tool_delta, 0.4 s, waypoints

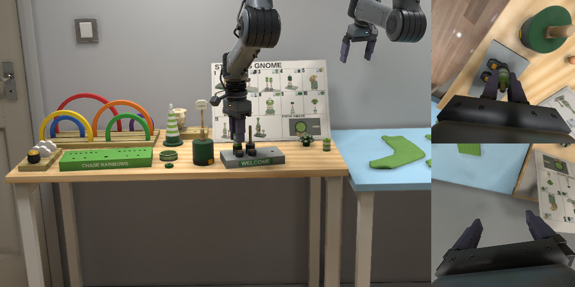R 496 341 2184, -12 95 28, -92 0 -38, 94. L 51 529 1843, 0 100 0, -49 0 87, 24. Base. Camera 614, -1 29 96, 100 3 0

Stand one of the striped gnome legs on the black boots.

R500500500 L500500502500500500515 B500500500
